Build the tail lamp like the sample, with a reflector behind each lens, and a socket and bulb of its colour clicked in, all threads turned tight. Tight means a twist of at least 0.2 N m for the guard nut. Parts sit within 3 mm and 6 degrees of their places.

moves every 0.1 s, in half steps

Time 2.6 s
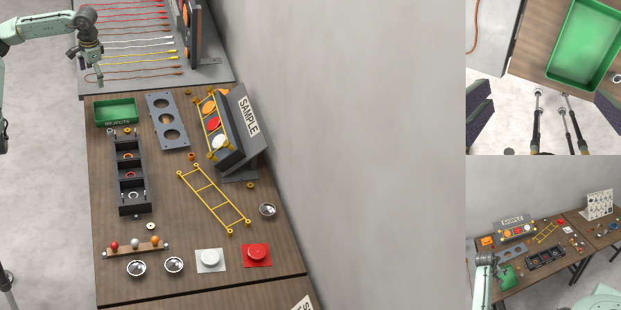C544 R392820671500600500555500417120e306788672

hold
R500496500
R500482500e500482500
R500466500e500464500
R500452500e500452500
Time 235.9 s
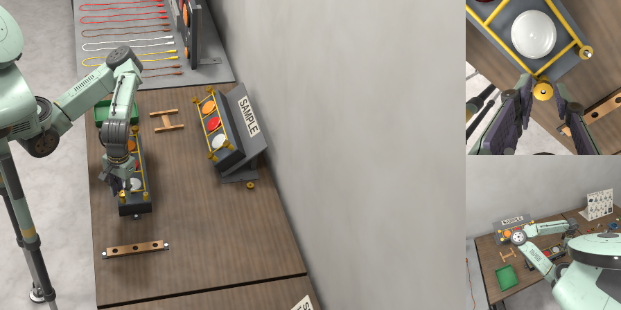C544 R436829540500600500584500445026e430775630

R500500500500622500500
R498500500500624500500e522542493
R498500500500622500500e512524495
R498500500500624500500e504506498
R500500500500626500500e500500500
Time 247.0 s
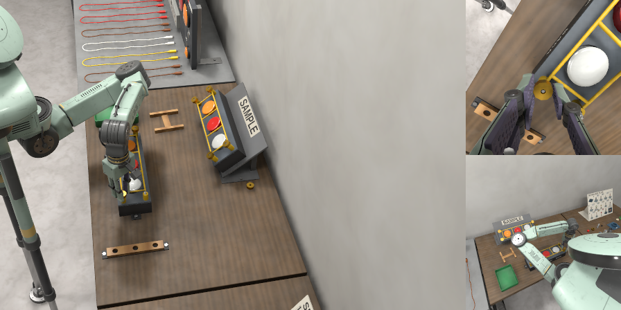C544 R436829540500600500564500576024e436787629

R500502500500588500500e502504500
R500500500498572500500
R500500500500530500500
R500500500500506500500
hold
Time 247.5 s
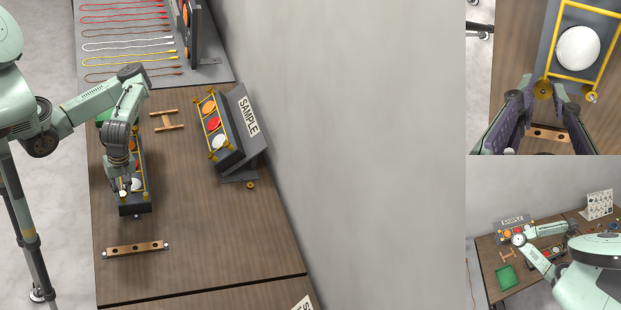C544 R436829540500600500590500543024e436788628

R500500500500500500514
hold
hold
hold
R500496500
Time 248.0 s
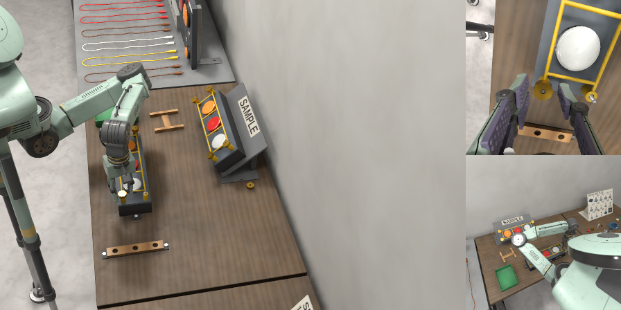C544 R436829540500600500590500543038e436788628

R508472502
R518448505500496500500
R541452514500472500500e484470507
R563472521500442500507e477468517
R569490523500412500500e473464517
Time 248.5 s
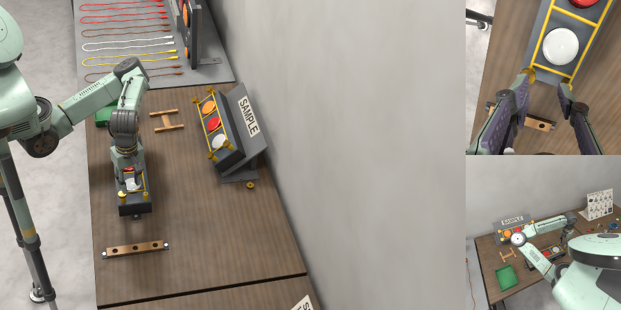C544 R444820543500600500580500561038e434783630

R563500519500396500500e474460511
R559504519502386500500e472458511
R557506520502386498500e476458503
R559508519500386498500e488480501
R559508517500386498500e498496500
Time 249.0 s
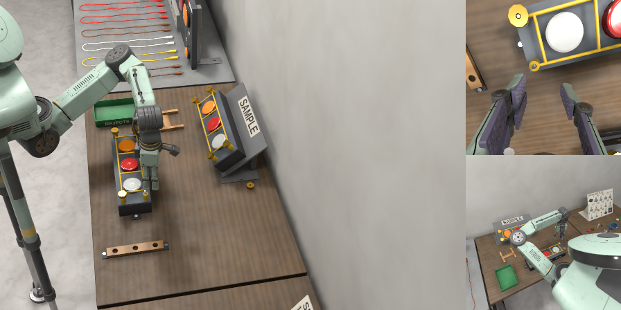C544 R460821548500600500492500600045e428774631

R559508519500386500500e502498496
R559508519502384500500e506504496
R559508519502384498500
R559510517500388498500e512512493
R559508517500388498500e512510491
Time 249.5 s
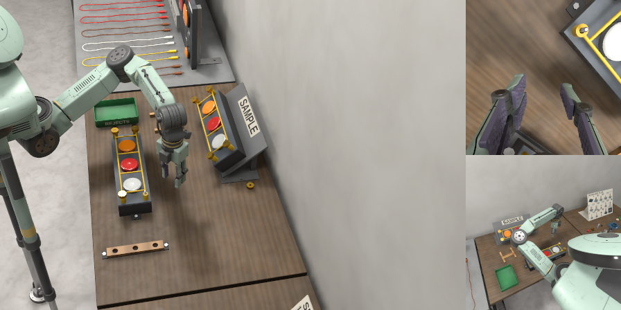C544 R476823553500600500410500544045e430775630

R559510517500384500500e507496488
R559508519502384500500e511504487
R557508520502386498500
R559510519500386498500
R559508519500384498500
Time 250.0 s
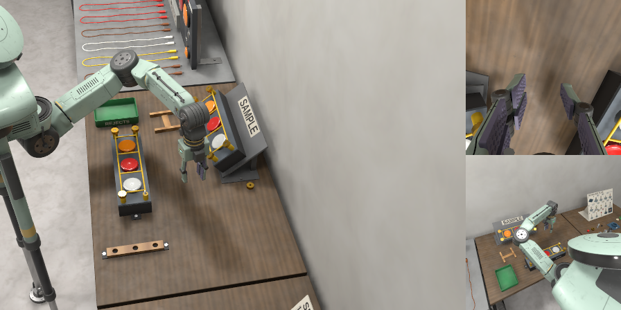C544 R491826559500600500418500443045e433776627

R557508518500388500500e517510481
R559508517500386500500
R559510519502384500500
R559508519502384498500e515492471
R559508517502384498500e513490469
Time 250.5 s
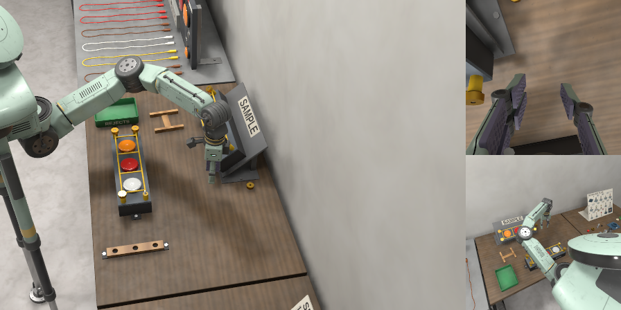C544 R506828564499600500507500400045e437777620

R559508519500386498500e517494467
R561508519500384498500e516500465
R561508519500384498500e520504461
R557510518500386500500e522506457
R559514519500394500500e526514453
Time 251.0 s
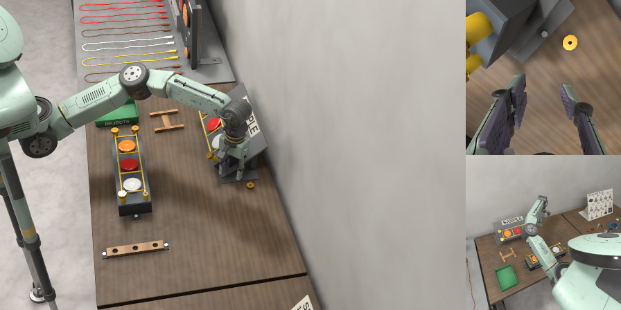C544 R522830569499600500590500456045e442777610

R573522523502424498500e533532438
R579534525502462498500e539548422
R559546517500486498500
R530548509
R510532506
